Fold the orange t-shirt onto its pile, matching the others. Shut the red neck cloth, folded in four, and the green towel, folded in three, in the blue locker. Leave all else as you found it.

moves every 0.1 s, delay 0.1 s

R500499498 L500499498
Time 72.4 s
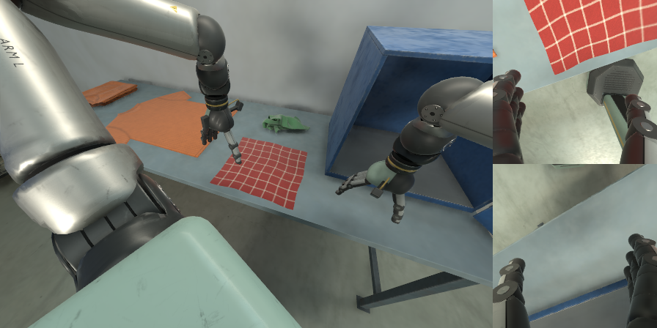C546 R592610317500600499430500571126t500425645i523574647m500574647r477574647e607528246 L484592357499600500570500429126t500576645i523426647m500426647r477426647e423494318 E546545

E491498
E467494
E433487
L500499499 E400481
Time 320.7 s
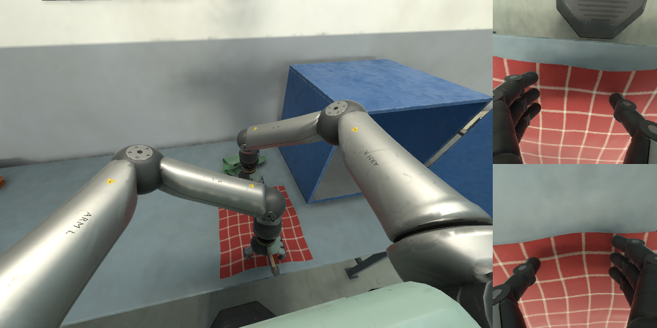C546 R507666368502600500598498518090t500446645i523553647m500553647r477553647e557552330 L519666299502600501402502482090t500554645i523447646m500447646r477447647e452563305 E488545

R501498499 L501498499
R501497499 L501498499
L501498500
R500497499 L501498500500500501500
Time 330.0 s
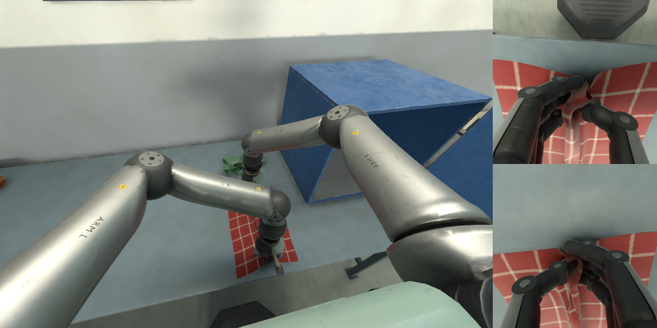C546 R511670368501600500598499518000t500495641i523496641m500512646r477503644e559555330 L522671301502600500401502483000t500505640i523501642m500489647r477498643e456567305 E488545

R501496500 L500496498
R500490500t500518490i500499500m500481493r500491496 L500490498i500503499m500519493r500506498
R499484499 L499484498r500506498
R499480499i500499500m500480492 L499480497500499500500t500484491m500520492
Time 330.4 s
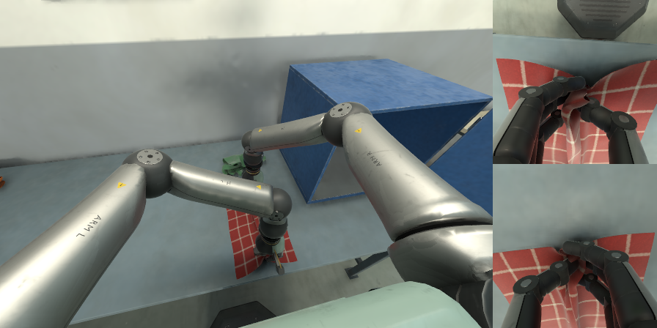C546 R511666367501600500598499518000t500497640i523495640m500513648r477500643e560552330 L522666300501600500402501483000t500503640i523504640m500488648r477499643e455564304 E488545

R499479499500500499500i500498500r500492497 L499479497i500502500r500506497
R499478500t500516490m500479491 L499479498t500484491m500521491
R499479500t500516490m500478491 L499479499r500507497
R499478500r500492496 L499478498t500484490e500484502
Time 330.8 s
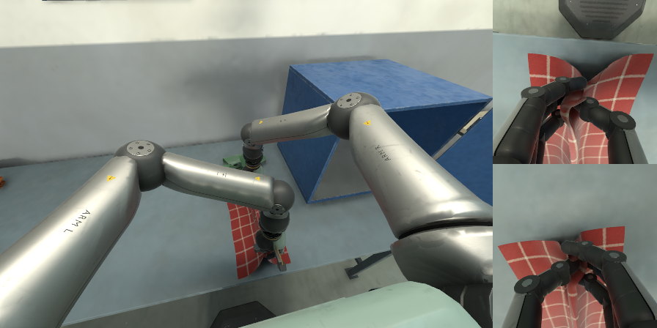C546 R511658367502600500598498518000t500497640i523493640m500513648r477500644e562547330 L522658300501600500402501482000t500502640i523505641m500488648r477499643e454559305 E488545

R499478500t500517490e499494499 L499478498i500501500m500522491e501477500
R498477500500500501500r500492496e501489499 L499478497r500507497e501472499
R498477500i500499500e501486498 L499478498t500483490e502470499
R498477500 L499479498499501501500i500501500e502472498
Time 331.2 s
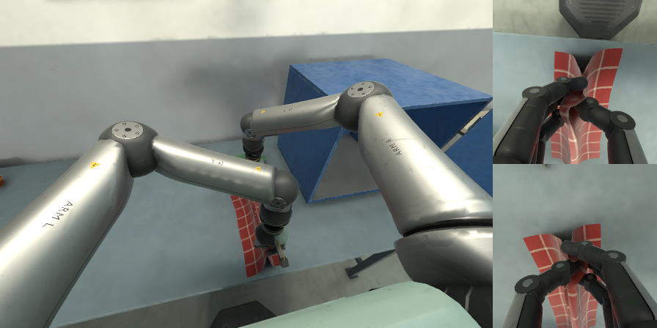C546 R510649367501600500598499518000t500498640i523493640m500513648r477499644e564541329 L522648301501600500402501482000t500502640i523506641m500488648r477499644e454548305 E488545

R498478500r500491496 L498479497i500501499m500523490r500508496e499479498
R497477500m500477491 L498479497500500500500
R497478500 L498479498i500501499
R497476501500501500500m500477490 L498478498i500501500e499478496
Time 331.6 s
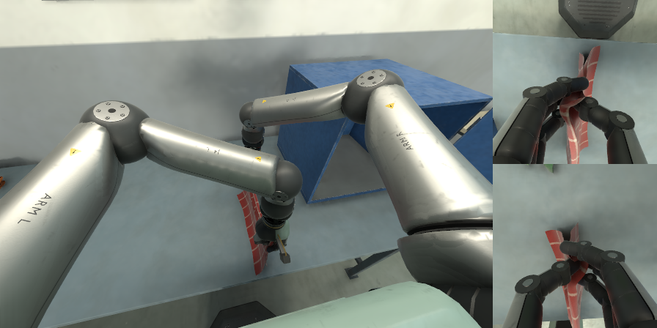C546 R510640367501600500598499518000t500498640i523492640m500513649r477499644e565536328 L521639300501600500402501482000t500502640i523507640m500488648r477499644e453540304 E488545

R498478500t500517490m500476490 L498480497500500501500e500474495
R498481500i500499499 L498483497e499482496
R498485500r500491495 L499486497e496490498
R498488501500500501500t500517489 L498491498t500483489e497495499
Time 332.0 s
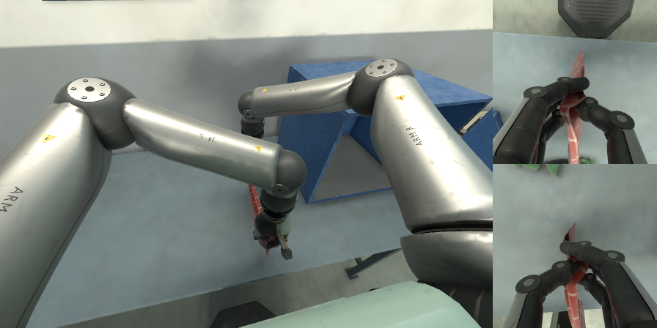C546 R509632367500600499598500517000t500498641i523492640m500513649r477499644e565532327 L520631300500600500402500482000t500502640i523507640m500488648r477499644e453531302 E488545

R498492501i500499500m500476489r500490495 L499495498
L500497498
hold
hold
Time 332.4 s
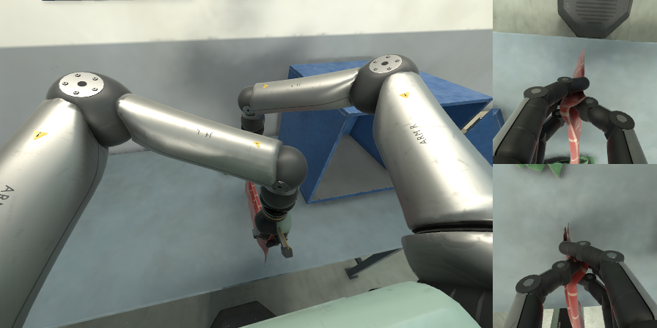C546 R509631367500600499598500518000t500498641i523491640m500513649r477499644e565531327 L520631300500600500402500482000t500502640i523507640m500488648r477499644e453530302 E488545

hold
hold
hold
hold
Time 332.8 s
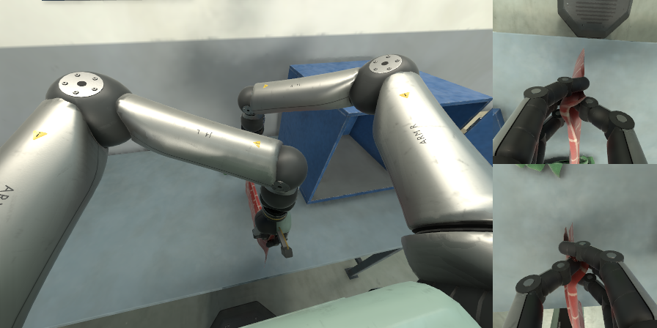C546 R509631367500600499598500518000t500498641i523491640m500513649r477499644e565531327 L520631300500600500402500482000t500502640i523507640m500488648r477499644e453530302 E488545

hold
hold
hold
hold
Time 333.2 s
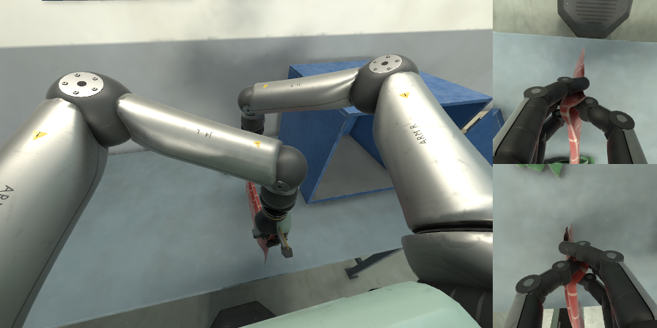C546 R509631367500600499598500518000t500498641i523491640m500513649r477499644e565531327 L520631300500600500402500482000t500502640i523507640m500488648r477499644e453530302 E488545

hold
hold
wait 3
R502498501 L502500498
R505499501 L505500499
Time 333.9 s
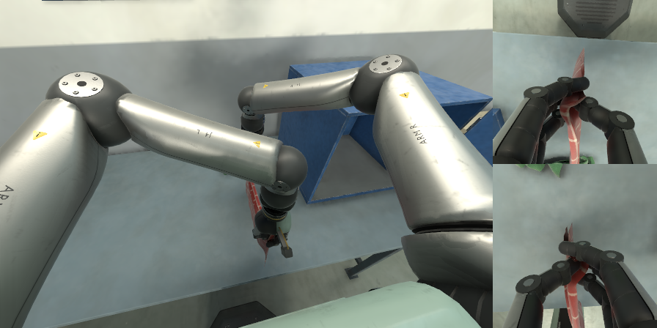C546 R509631367500600499598500518000t500498641i523491640m500513649r477499644e566531327 L521631301500600500402500482000t500502640i523507640m500488648r477499644e453531302 E488545

R508499502 L509500500
R510499502 L511500500
R512500502 L513502500
R514501503501500499500 L514503501
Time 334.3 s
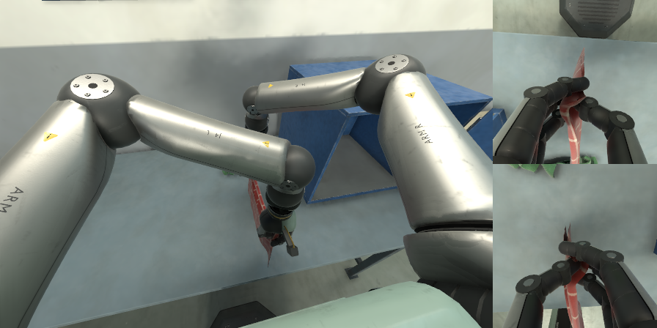C546 R513631368500600499598500517000t500498641i523491640m500513649r477499644e569531326 L525631301500600500402500482000t500502640i523507640m500488648r477499644e457531302 E488545

R514503503 L515504501
R513504502 L514505501
R511507502 L512508501
R508509502501500500500 L509511500500500499500
